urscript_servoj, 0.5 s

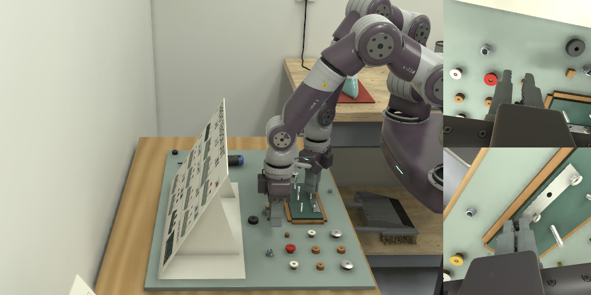R joints -30 18 37 104 0 20 -111, 348 -22 46, 1 0 -100, 63 78 1, 8. L joints -2 34 14 99 -1 33 3, 468 177 78, 1 0 -100, 0 -100 0, 17. Torso joints 694. Base. Camera 604 1219 781, -1 -90 -44, -100 1 0
servoj([-0.5266, 0.3209, 0.6401, 1.8156, -0.0049, 0.3555, -1.9350]) # right
rq_move(234) # right
servoj([-0.0336, 0.5857, 0.2492, 1.7295, -0.0104, 0.5700, 0.0449]) # left
rq_move(210) # left
set_torso([0.694])
set_base([0.000, 0.000, 0.0000])

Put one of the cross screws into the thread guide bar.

servoj([-0.5297, 0.3215, 0.6453, 1.8088, -0.0203, 0.3546, -0.8143]) # right
rq_move(255) # right
servoj([-0.0336, 0.5864, 0.2488, 1.7285, -0.0105, 0.5710, 0.0450]) # left
set_base([0.000, 0.000, -0.0003])
